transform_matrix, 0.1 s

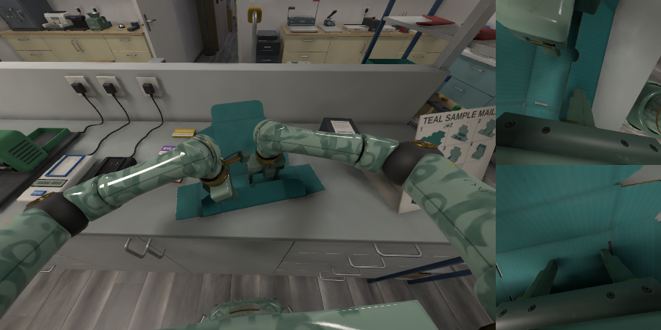R 500 -88 16, 14 2 -99, 16 -99 0, 76. L 424 13 41, 11 -30 -95, -99 -15 -7, 0. Base. Head -5 49. Camera 151 -8 484, 66 -5 -75, -8 -100 0
right matrix: 0.978 0.155 0.143 0.500 0.153 -0.988 0.024 -0.088 0.145 -0.001 -0.989 0.016; gripper: 0.076
left matrix: 0.116 -0.987 0.114 0.424 -0.943 -0.146 -0.298 0.013 0.311 -0.073 -0.948 0.041; gripper: 0.000
base: 0.000 0.000 0.000
head: -0.083 0.849

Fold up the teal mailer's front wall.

right matrix: 0.979 0.158 0.129 0.499 0.157 -0.987 0.020 -0.089 0.131 0.000 -0.991 0.002
left matrix: 0.138 -0.987 0.088 0.416 -0.961 -0.154 -0.229 0.007 0.239 -0.053 -0.970 0.053
base: 0.000 0.000 0.001
head: -0.081 0.849
